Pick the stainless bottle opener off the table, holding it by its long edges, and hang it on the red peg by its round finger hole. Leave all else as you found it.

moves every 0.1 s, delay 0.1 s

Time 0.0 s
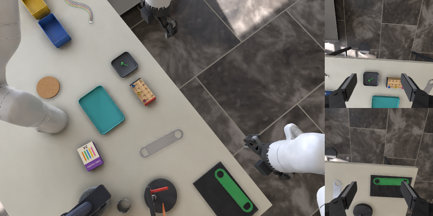C578 R575691253500600500567500425085e567575183 L500687358500600500567500425085e423589359

hold
R492501502499501502500
R481504504497502504500
R467507507495502506500 L500500500
R457510510494504509488
R450513512493505511500
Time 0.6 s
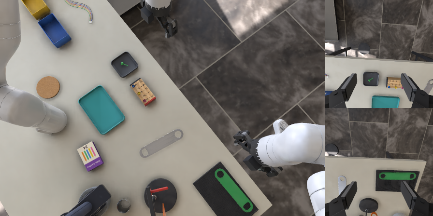C578 R562693256490599494563501423075e568578191 L499687358500600500567500425085e423589359

R450516511492505511486
R450516511492504511500
R451518511493504511486
R452520511493505511500
R453521510493505511500
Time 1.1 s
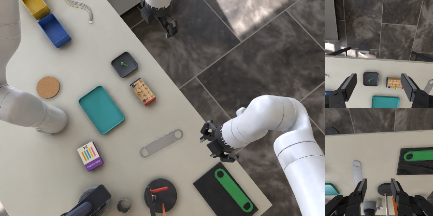C578 R534703262470593481556501417048e571589210 L499687358500600500567500425085e423589359

R455523510493504511500
R456526511493504511500
R462527508494504509500
R472523507496504508500
R482518504497503505500
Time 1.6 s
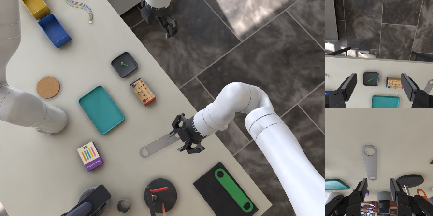C578 R512718267451583473548500412048e574607226 L500687358500600500567500425085e423589359

R489513503
R494507502500500501500
R499503500
hold
hold
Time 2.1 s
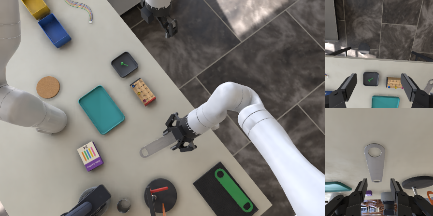C578 R510720267450582472548500412048e574610229 L499687358500600500567500425085e423589359

hold
R500501500
R499503501
R499505501
R499505502
R499505502501501500500
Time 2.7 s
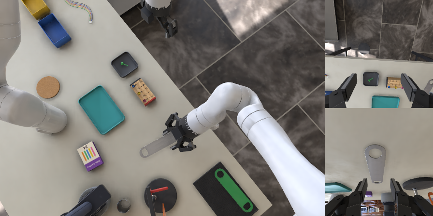C578 R509722268450582472548500412048e574612230 L500687358500600500567500425085e423589359

R498505501
R499505500
R499505501
R499505502
R499504502
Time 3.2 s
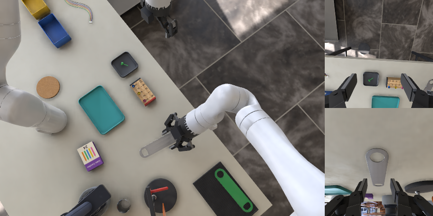C578 R508725268450582473548500412048e574613231 L499687358500600500567500425085e423589359

R499504501
R499505500
R500505500
R500505500
R500505500
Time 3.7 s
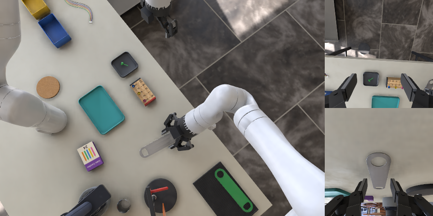C578 R508727269450582473547500412048e574615232 L499687358500600500567500425085e423589359

R500505500
R500504500
R500505500
R500504500
R500500500
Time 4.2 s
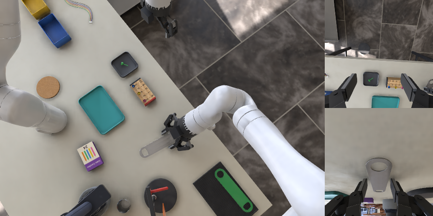C578 R508729269450582473548500412049e574616233 L499687358500600500567500425085e423589359

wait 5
R500500500500500500460
R500500500500500500460
R500500500500500500460
hold
R500501500500500500490
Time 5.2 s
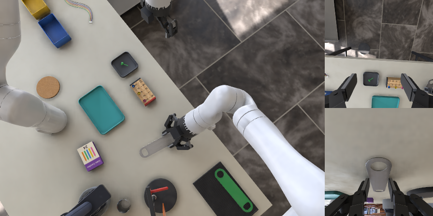C578 R508729269450582473548500412039e574616233 L499687358500600500567500425085e423589359

R500501500500500500490
R500501500500500500490
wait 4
R500495499
R500489498499502500500
R500484498496505499500
R501483498492507498500
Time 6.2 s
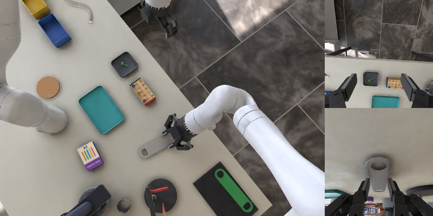C578 R508726268450582473545499411039e574613232 L499687358500600500567500425085e423589359

R501483497490510497500
R502485496488512495500
R502488496487513495500
R501489497487513496500
R502490496487513496500
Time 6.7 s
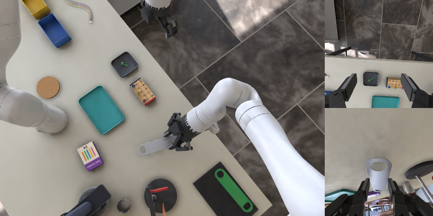C578 R509718266450580467524477406039e569608232 L499687358500600500567500425085e423589359

R501491496487513495500
R501491496488512495500
R502491495487512496500
R503491495487513496500
R502492494487513496500
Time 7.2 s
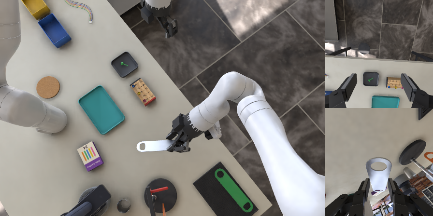C578 R511712264447575460495451413039e565606233 L499687358500600500567500425085e423589359

R501492494488513495500
R502491495488513495500
R502491495487513496500
R502492494487513496500
R502493494487513496500
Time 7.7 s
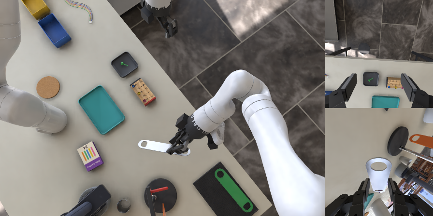C578 R511708261443570457472435430039e563604233 L499687358500600500567500425085e423589359

R502493494487512495500
R503493494488512495500
R502492493488513496500
R503493492487513496500
R503494493487513496500
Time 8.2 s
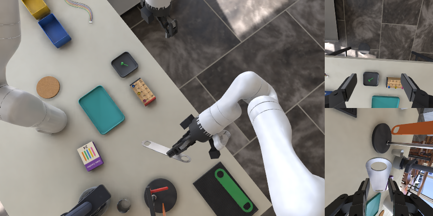C578 R513704257439565455451424456039e562602232 L499687358500600500567500425085e423589359

R502493493487513495500
R503494493488513495500
R502494492488513496500
R503495492487513496500
R502494492487513496500
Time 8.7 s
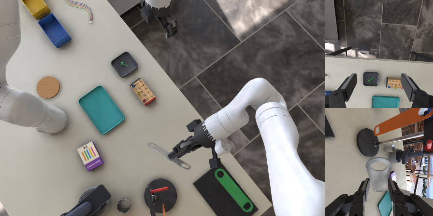C578 R514701253433560456437423490039e562599230 L499687358500600500567500425085e423589359

R502494492487513495500
R503495492488513495500
R502495492488512496500
R503496492487513496500
R502495492487513495500
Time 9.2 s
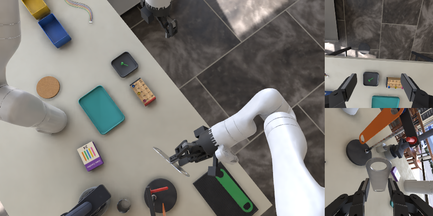C578 R515698248427556460432432528039e561596228 L499687358500600500567500425085e423589359

R502496491488513495500
R502496491488513496500
R502497491487513496500
R502496491487513495500
R501497491488512495500
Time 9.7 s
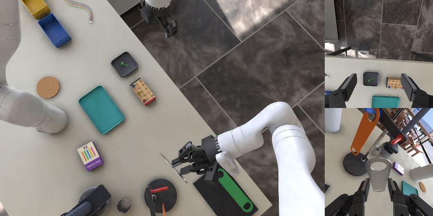C578 R516696244423554465437447557039e560592224 L499688358500600500567500425085e423589359

R501497491488513496500
R501498490487513496500
R501498491487513495500
R500498491488512495500
R500499491488512495500
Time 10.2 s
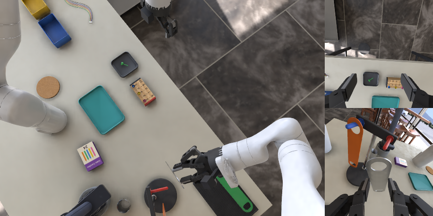C578 R517695238420554472452472583039e558588221 L499688358500600500567500425085e423589359

R499499491487513495500
R498499491488513495500
R498500492489512496500
R498501493490510497500
R498501494493507497500
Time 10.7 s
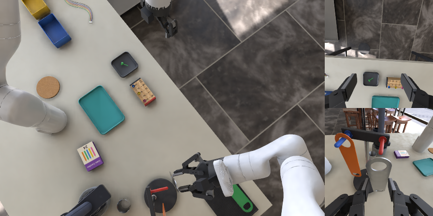C578 R516695234419555479470493595039e555584218 L499688358500600500567500425085e423589359

R498500497495505498500
R499500499
hold
hold
R497498499500500500500
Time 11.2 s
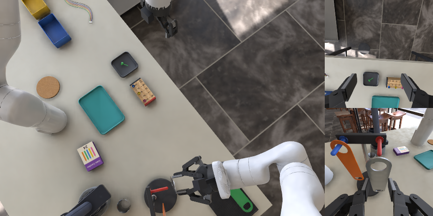C578 R515695233419556480476500597039e554583218 L499687358500600500567500425085e423589359

R494496499
R490496498500500499500
R486498497
R484499496
R485500496
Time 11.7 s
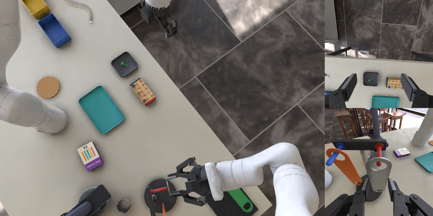C578 R509694231420556480476500597039e550580216 L499687358500600500567500425085e423589359

R487500497
R489502498500500499500
R494503498
R497504499
R499503500
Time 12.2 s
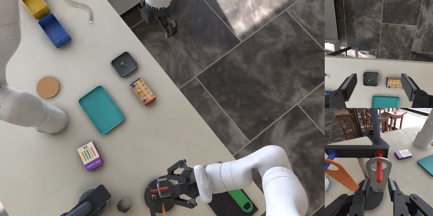C578 R504695230420557480476500597039e548579216 L499687358500600500567500425085e423589359

hold
hold
hold
R501500500500500500521
hold
hold
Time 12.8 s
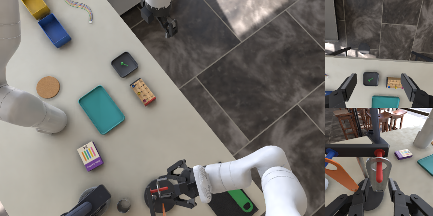C578 R504696230420557480476500597056e548580217 L499687358500600500567500425085e423589359

hold
R503500501
R509500502
R518499504
R525498506
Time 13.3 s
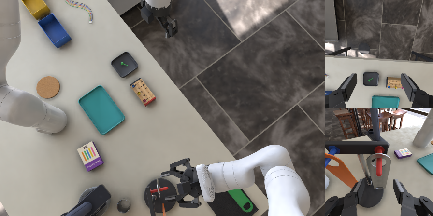C578 R508695231420557480476500597060e550580217 L499687358500600500567500425085e423589359

R528496507e508505502
R529494507e508505501
R526494506e509505500
R519495504e507504500
R511496503e504502500
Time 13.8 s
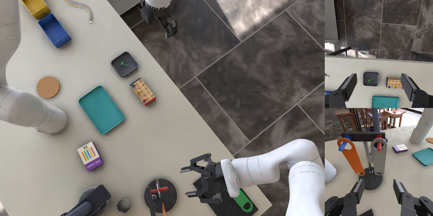C578 R522692234420557480476500597060e555583217 L499687358500600500567500425085e423589359

Re502501500
hold
hold
hold
R500500500
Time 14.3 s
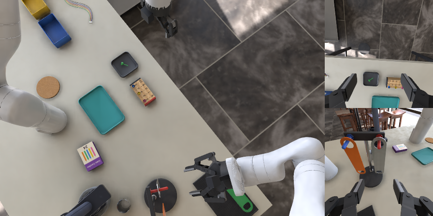C578 R524692235420557480476500597060e555583217 L500687358500600500567500425085e423589359

hold
hold
hold
hold
hold
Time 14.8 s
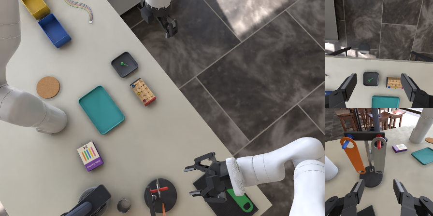C578 R524692235420557480476500597060e555583217 L499687358500600500567500425085e423589359

done
